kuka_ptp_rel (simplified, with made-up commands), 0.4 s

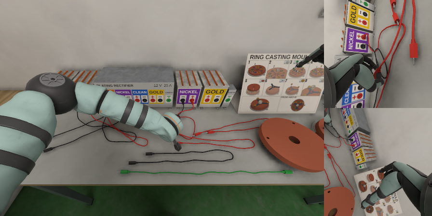R joints 112 110 -74 112 122 -86 28, 471 -411 342, 11 -27 -96, 93 36 0, 61, tips 13 -11 103, 13 89 104, 5 37 63. L joints 105 27 -101 102 69 -87 96, 524 -12 37, 25 40 -88, -84 54 1, 0, tips 14 -33 88, 15 -51 90, 6 -38 53. Torso joints 188. Base. Head 0 34. Camera 184 -3 508, 70 0 -72, 0 -100 0

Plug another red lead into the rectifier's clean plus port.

R: PTP_REL {A1 -0.20, A2 0.10, A3 -0.18, A4 -0.08, A5 -0.11, A6 0.40, A7 -0.36}
R: GRIP(60.5)
L: PTP_REL {A1 -0.25, A2 17.03, A3 -0.87, A4 4.59, A5 -5.89, A6 28.37, A7 -38.91}
L: SET_thumb({thumb_x -0.6, thumb_y 3.1, thumb_z 2.8})
L: SET_index({index_x -0.9, index_y -2.9, index_z 2.6})
L: SET_middle({middle_x 0.0, middle_y -0.9, middle_z -1.3})
